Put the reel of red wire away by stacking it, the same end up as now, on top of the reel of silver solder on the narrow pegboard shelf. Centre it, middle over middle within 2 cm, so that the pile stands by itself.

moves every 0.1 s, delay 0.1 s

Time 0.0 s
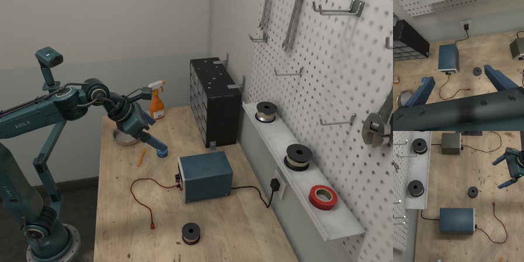C539 R477631412556579525535504407110

hold
R502505499501501500500
R504514497503503501500
R507527494507506501500
R511539492511510500500
R513546491513512497500
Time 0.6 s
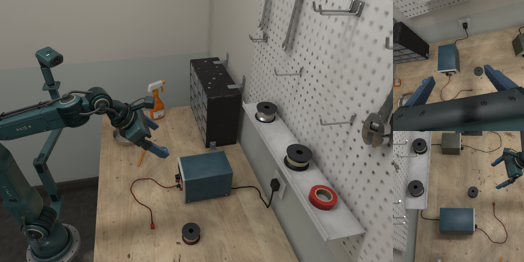C539 R479638411557578527531510405110

R514548491513514495500
R514547490512514492500
R515547490511514490500
R515548489509514487500
R515549489506514486500
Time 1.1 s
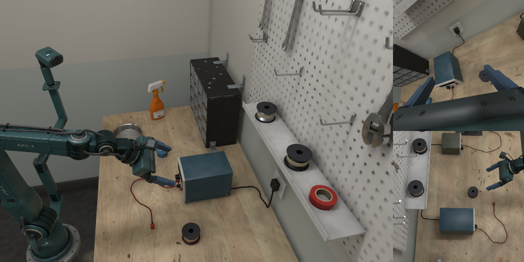C539 R486660406571565527512527405110

R514550489503513485500
R514552489500511485500
R514552489497509485500
R513553490493507486500
R512554491490505487500
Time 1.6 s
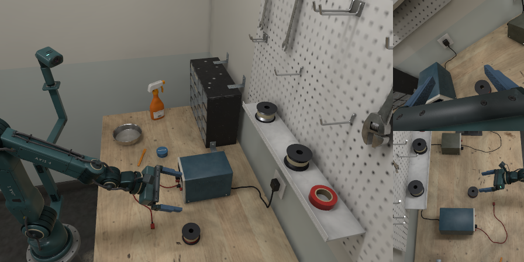C539 R493684401588545514501527404110

R511555492488502489500
R511555492488500491500
R510554494489499494500
R508550496490498496500
R506539498493498498500
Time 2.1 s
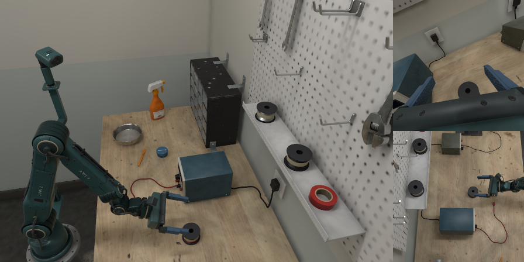C539 R498710397594534505502509400110

R503529499495499499500
R502515499
hold
R501500499500500500500
R500500500
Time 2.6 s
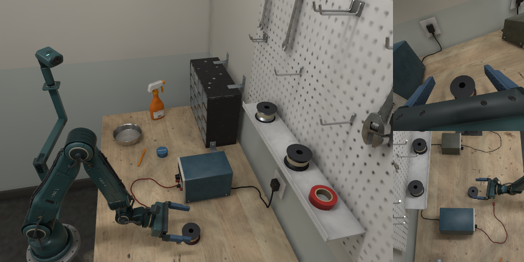C539 R499720397594533504503503400110

hold
hold
R502506501500499498500
R505516501500498494500
R508523501500497491500
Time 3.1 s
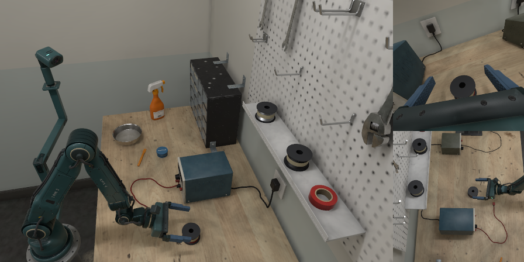C539 R499721397595531505504503400110

R508524502501497489500
R506521502501497490500
R504518501501498492500
R502512501501499495500
hold
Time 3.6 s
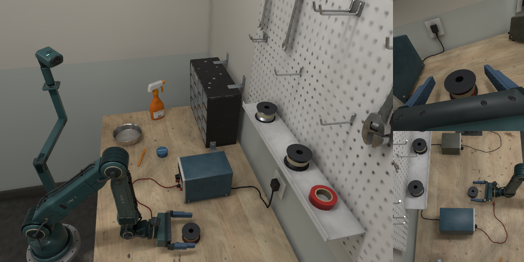C539 R502731397598517509509503400110

hold
R500500500500500500460
R500500500499500500460
R500500500499500500460
hold
hold
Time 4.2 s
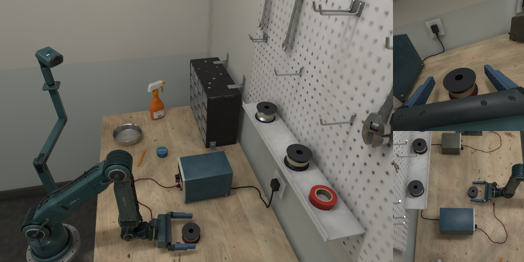C539 R502732397598516509509502400100

R500500500501500500460
R500500500501500500460
R500500500500500500460
R500500500500500500460
R500500500500500500490
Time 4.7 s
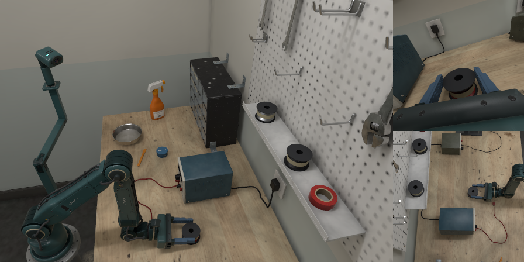C539 R502732397598515509509503400067

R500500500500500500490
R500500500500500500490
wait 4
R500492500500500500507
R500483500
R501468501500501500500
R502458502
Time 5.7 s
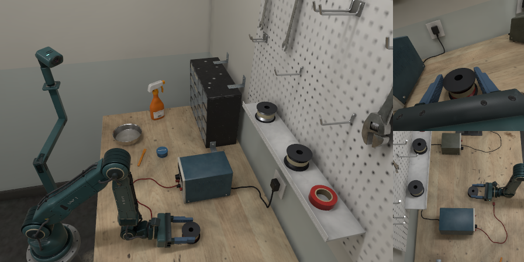C539 R502730397598516509509503400067

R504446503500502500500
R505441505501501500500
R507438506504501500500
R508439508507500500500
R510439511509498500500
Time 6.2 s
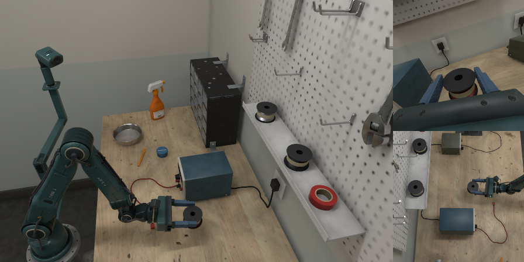C539 R505703399598516508507506400068

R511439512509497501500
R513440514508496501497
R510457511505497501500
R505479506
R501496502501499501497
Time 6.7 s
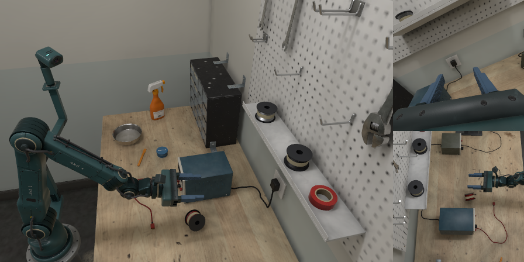C539 R510678404598515513511518402061

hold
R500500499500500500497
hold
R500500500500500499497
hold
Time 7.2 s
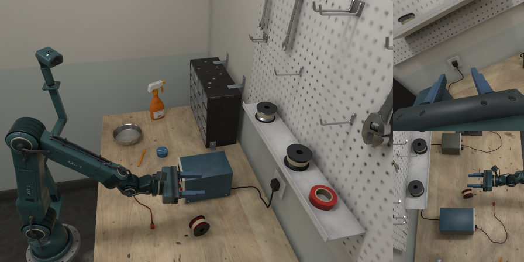C539 R510677405598516514511518402055

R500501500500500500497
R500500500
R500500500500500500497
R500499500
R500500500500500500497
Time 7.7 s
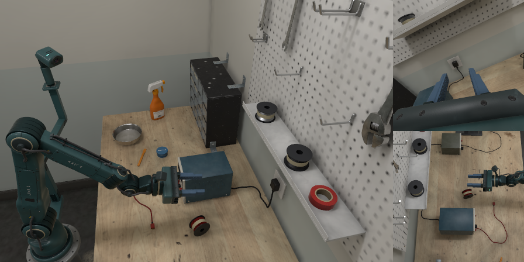C539 R510677405598515514511518402046

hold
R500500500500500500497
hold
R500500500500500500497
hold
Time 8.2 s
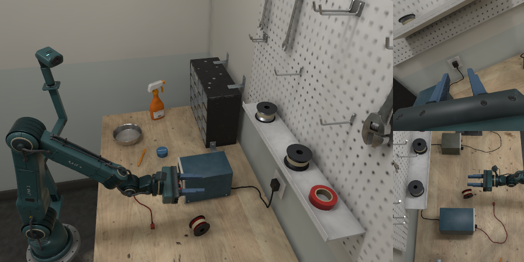C539 R510677405598515514511518402040

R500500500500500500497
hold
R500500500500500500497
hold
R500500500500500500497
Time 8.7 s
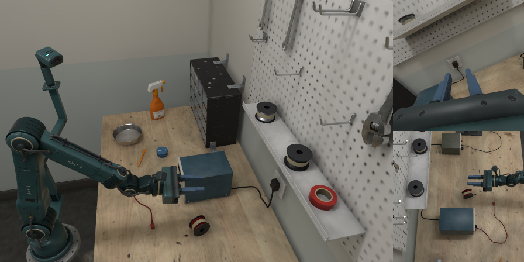C539 R510677405598515514511518402031

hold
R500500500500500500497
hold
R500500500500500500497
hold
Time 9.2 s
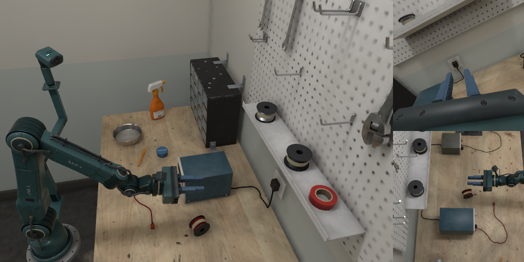C539 R510677405598516514511518402025

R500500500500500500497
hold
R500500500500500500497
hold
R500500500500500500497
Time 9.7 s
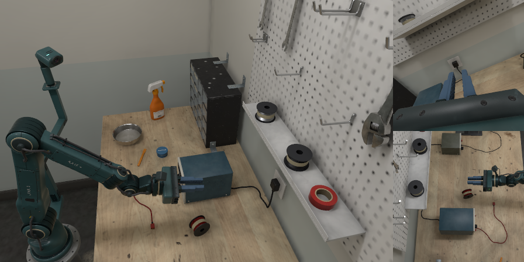C539 R510677405598516514511518402016

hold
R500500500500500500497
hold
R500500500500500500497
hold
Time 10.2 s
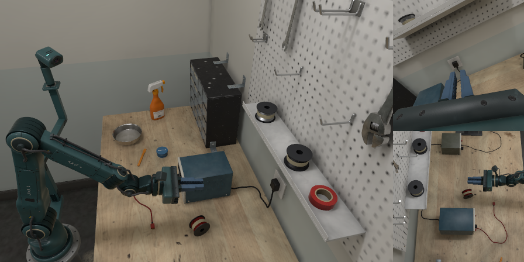C539 R510677405598515514511518402010

R500500500500500500540
R499503500504501502540
R499507500511502506540
R498512500521504510540
R498515500531507515540
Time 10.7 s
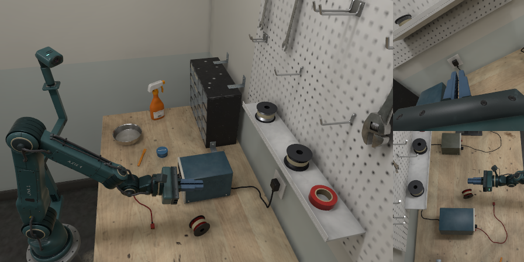C539 R510679405597519514509527404010

R497518500539510518540
R497518500542512519540
R496518500543514519536
R497516500542516520500
R497516500542518520500
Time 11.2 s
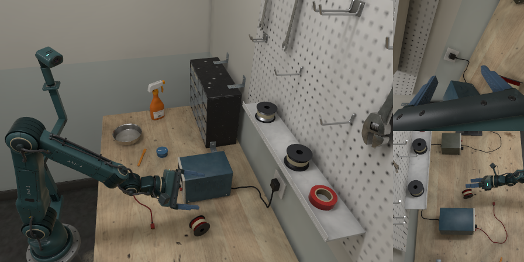C539 R508687405592536515479578441096

R497515499541520520500
R496515499541522520500
R496514500540523520500
R497514500539525519500
R497514500537526519500
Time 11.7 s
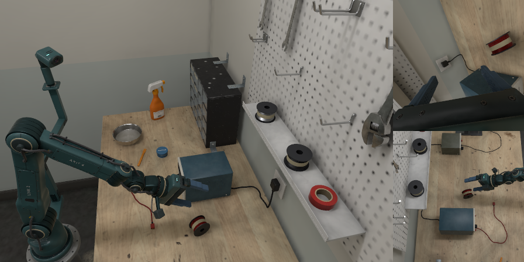C539 R506695405582555515443579519096

R497514500536528520500
R497514500535529520500
R497514500534530520500
R497513500532532520500
R497513500531533520500
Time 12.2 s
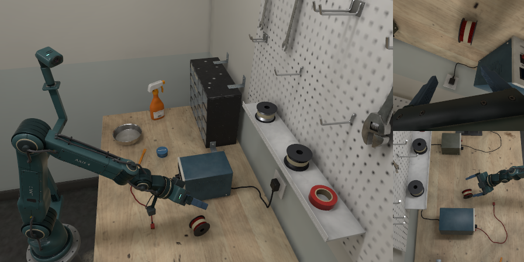C539 R505700405570569515447537576096

R497514500530535520500
R497514500528536520500
R497514501526537520500
R497515501524538520500
R497515500523539520500
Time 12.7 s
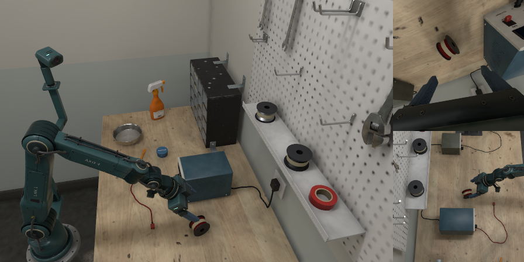C539 R504707405554583514497485599096

R497515500521541520500
R497516500519541520500
R497517501517541520500
R498518501515540520500
R499518501510533516500
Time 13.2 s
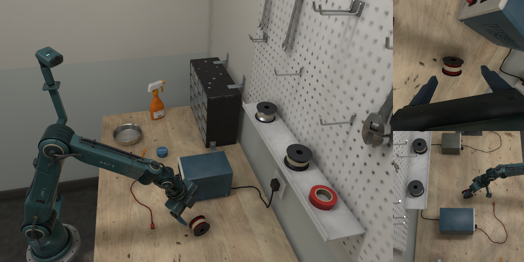C539 R502715405535593513565466568096

R501517501506522512500
R501513502503511507500
hold
hold
hold
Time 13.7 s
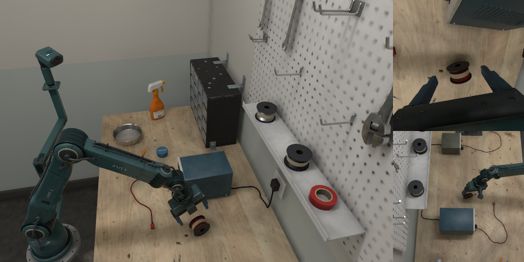C539 R502720406524596513585473545096

R503512501500500498500
R506524502500500497500
R508534503
R508532503500500500500
R506527503
R504519502500499502500
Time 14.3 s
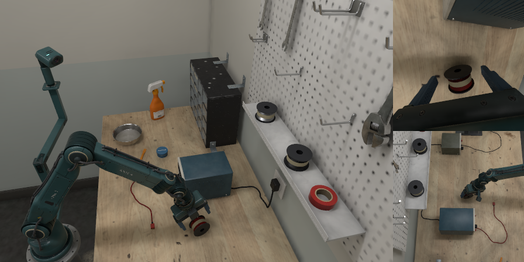C539 R505731407526596513584471545096

R502511501
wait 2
R500500500500500500460
R500500500500500500460
R500500500500500500460
hold
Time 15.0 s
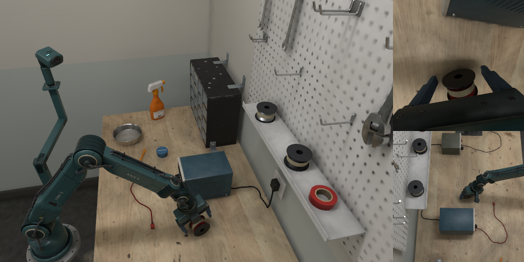C539 R506736407524596513584472546096

hold
R500500500500500500460
R500500500500500500490
R500500500500500500490
R500500500500500500490
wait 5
R500492500500502498500
R501482500500505496500
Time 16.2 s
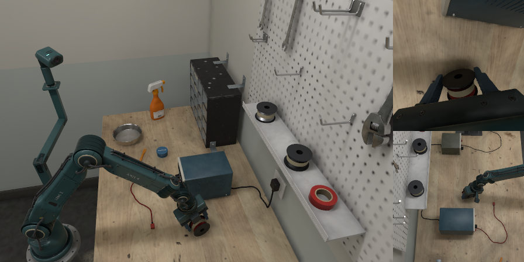C539 R506736407524596513584472546067

R502469501501508493500
R504461502502511491500
R504456503503514489500
R505454504504516488500
R505454505505516487500
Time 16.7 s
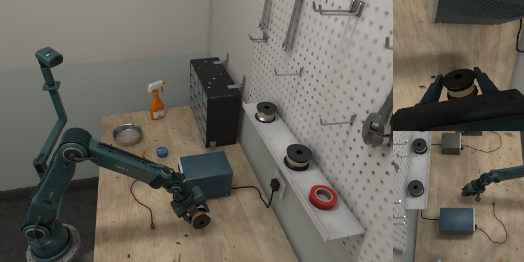C539 R507722408537592511586462533067

R505455505506516487500
R506458506507516487500
R506460507508516488500
R506461509509515488500
R506462509510514488500
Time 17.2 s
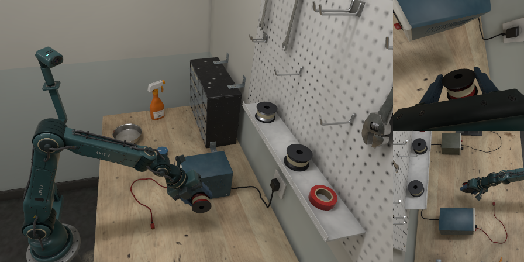C539 R510702410557582507581442506067

R506463509511514488500
R506463510512514488500
R507464510512513488500
R507464511512512488500
R507465511513512488500
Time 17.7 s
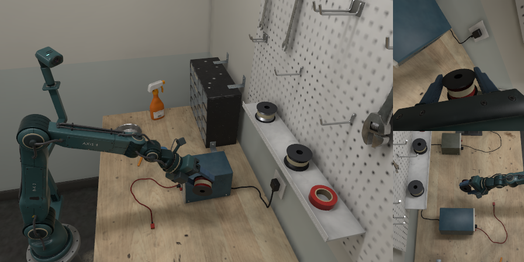C539 R513684415574568505567429477067

R507465513514511488500
R507465513515511488500
R507465514515510488500
R507465514516509489500
R508465515516508489500
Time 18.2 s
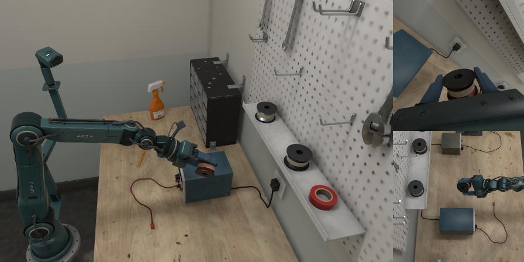C539 R516668420586551504546427450067

R508465517516507489500
R508466517516507488500
R508466518517506488500
R509466519518506489500
R509465521518505489500
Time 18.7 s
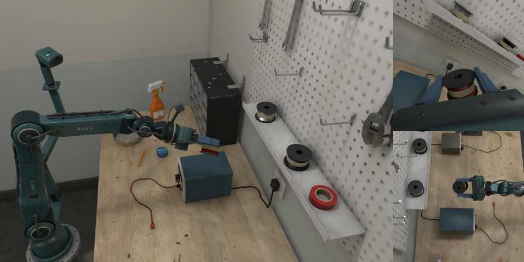C539 R521650429595531504523438425067

R510465523518504489500
R510465524518503488500
R511464526518502488500
R511465529517501489500
R511468528516500490500
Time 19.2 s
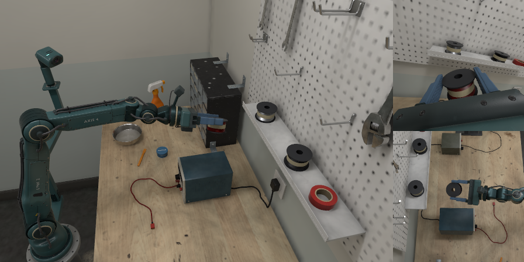C539 R525635439599513505510458410067

R510474525513500492500
R508482518509500494500
R504490511
R501496504502499498500
hold
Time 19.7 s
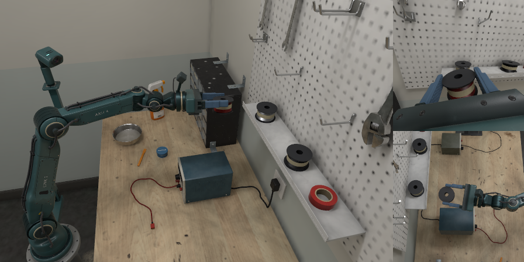C539 R529624449600500505505475403067

hold
hold
R511494499502502500507
R523488498504504501500
R537484496507506501500
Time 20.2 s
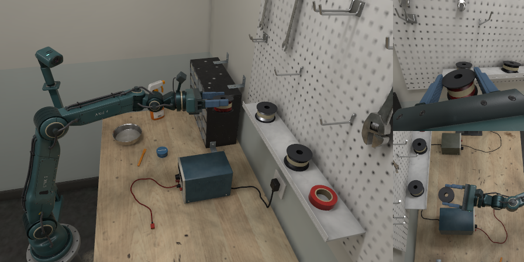C539 R530623449600499506506476403067

R543483496508506501500
R545487496509505500500
R543492496509505499500
R541497497508504499500
R538501497508504499500
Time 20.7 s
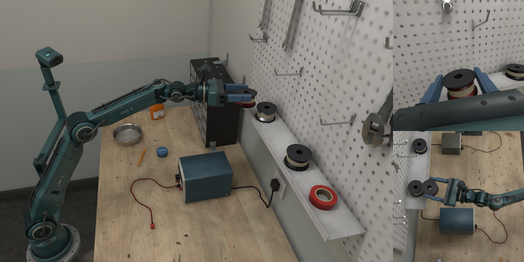C539 R549617447600501497497489401067

R534504497508503499500
R526506498
R519508498503501500500
R511506499
R506506500
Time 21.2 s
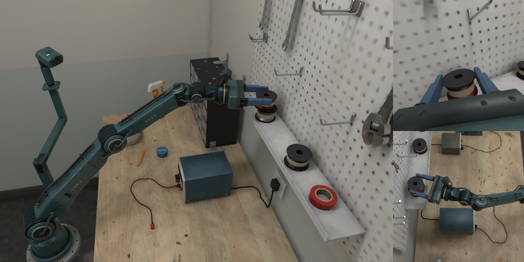C539 R564619446600501493493499400067

R502503500
hold
hold
R500501500500500500521
hold
hold
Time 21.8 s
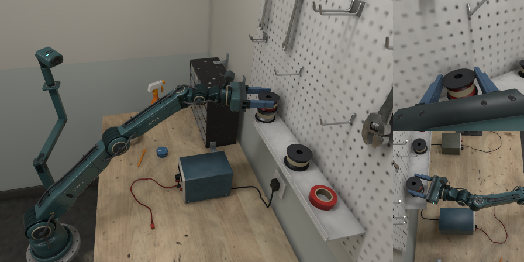C539 R565621446600501493493499400067

hold
R499500500
R492500501497500500500
R483499502495500500522
R473497502493499500500
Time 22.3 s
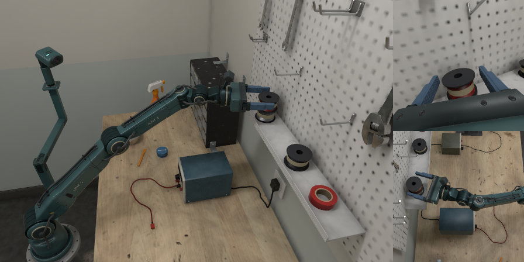C539 R565621446600501492492498400088

R466497502492498500500
R460497503492496501500
R455497504493495501500
R455496504494495501500
R461496503495496500500
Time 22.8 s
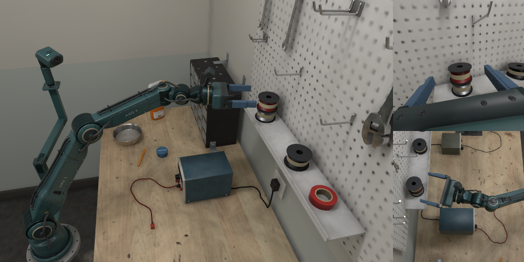C539 R548620447600500497497486401110

R472497503
R486499501
R495500501
hold
hold
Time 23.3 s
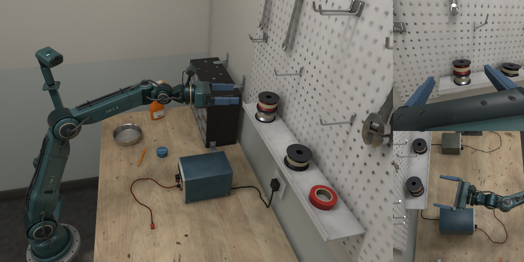C539 R537618448600500500500482402110

hold
hold
hold
hold
hold
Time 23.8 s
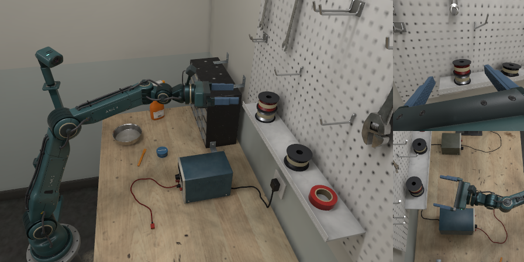C539 R537618449600500500500482402110

hold
hold
hold
hold
hold
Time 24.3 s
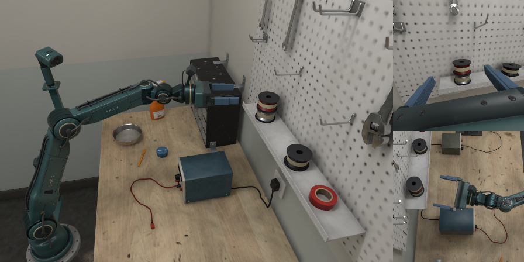C539 R537618449600500500500482402110

done
